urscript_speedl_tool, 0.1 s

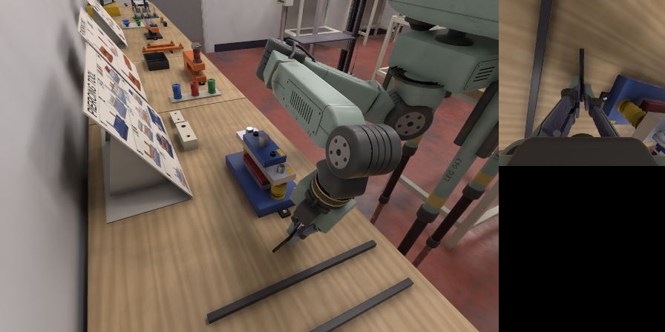R 106 437 326, -18 96 20, -65 -27 71, 5. Base. Camera 477, 2 64 77, 100 -3 0

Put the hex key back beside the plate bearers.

speedl(in_tool([-0.001, -0.039, 0.032, 0.61, 0.02, 0.03]), a=5)
rq_move(254)
set_base([0.000, 0.000, 0.00])
